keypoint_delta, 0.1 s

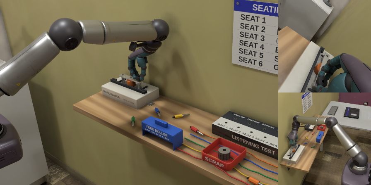R -47 601 1333, 0 100 0, -66 0 75, 18, tips 15 29 124, 24 63 125, 6 63 125, -10 42 56, -22 42 51. Base. Camera 701, -3 45 89, 100 8 0

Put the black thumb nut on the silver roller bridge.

R500502500490499511510499490t501513497i499493498m501494498r500500500l501499500 B500500500
